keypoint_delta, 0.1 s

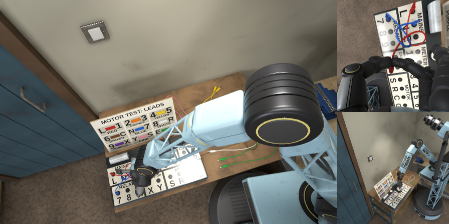R -195 967 115, -29 95 -12, -4 12 99, 0, tips 0 -12 160, 30 94 176, 0 7 162, -30 94 176. Camera 1172, -6 91 42, 100 6 0

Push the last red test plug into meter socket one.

R507508514480490487474490487t500509494i500501500m500487492r500500500
